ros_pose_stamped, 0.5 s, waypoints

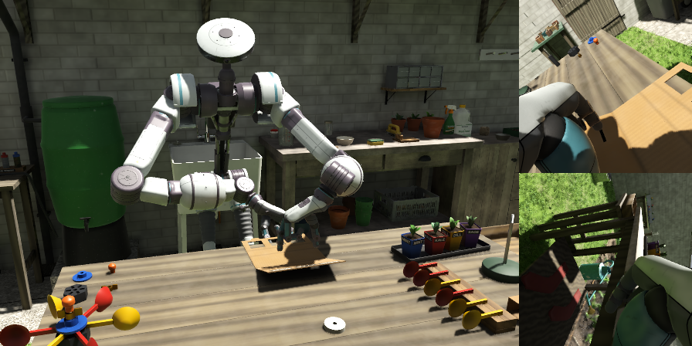R 525 111 800, 71 -3 -71, 7 100 2, 38, tips 22 18 153, 21 98 155, 8 54 93. L 771 93 904, 0 -1 -100, 6 100 0, 67, tips 21 2 153, 21 -118 155, 9 -54 93. Base. Camera 1944 -346 1502, -93 25 -28, 26 97 -1
right_pose: {position: {x: 0.5247, y: 0.1115, z: 0.8004}, orientation: {x: 0.037, y: 0.923, z: -0.004, w: 0.383}}
right_gripper: {position: 0.0377}
right_thumb: {thumb_x: 0.0216, thumb_y: 0.0181, thumb_z: 0.1528}
right_index: {index_x: 0.0215, index_y: 0.0980, index_z: 0.1545}
right_middle: {middle_x: 0.0083, middle_y: 0.0544, middle_z: 0.0929}
left_pose: {position: {x: 0.7707, y: 0.0932, z: 0.9036}, orientation: {x: 0.032, y: 0.999, z: -0.002, w: 0.002}}
left_gripper: {position: 0.0673}
left_thumb: {thumb_x: 0.0210, thumb_y: 0.0017, thumb_z: 0.1533}
left_index: {index_x: 0.0210, index_y: -0.1177, index_z: 0.1548}
left_middle: {middle_x: 0.0089, middle_y: -0.0543, middle_z: 0.0933}
base: {forward: 0.0000, left: 0.0000, turn_left: 0.000}

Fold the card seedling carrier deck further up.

right_pose: {position: {x: 0.5249, y: 0.1114, z: 0.8000}, orientation: {x: 0.037, y: 0.923, z: -0.004, w: 0.383}}
right_gripper: {position: 0.0388}
right_index: {index_x: 0.0214, index_y: 0.0977, index_z: 0.1545}
right_middle: {middle_x: 0.0090, middle_y: 0.0545, middle_z: 0.0928}
left_pose: {position: {x: 0.7034, y: 0.0980, z: 0.8695}, orientation: {x: 0.034, y: 0.999, z: -0.004, w: -0.036}}
left_gripper: {position: 0.0682}
left_thumb: {thumb_x: 0.0210, thumb_y: 0.0026, thumb_z: 0.1527}
left_index: {index_x: 0.0211, index_y: -0.1181, index_z: 0.1541}
left_middle: {middle_x: 0.0089, middle_y: -0.0543, middle_z: 0.0934}
base: {forward: 0.0001, left: 0.0001, turn_left: 0.000}
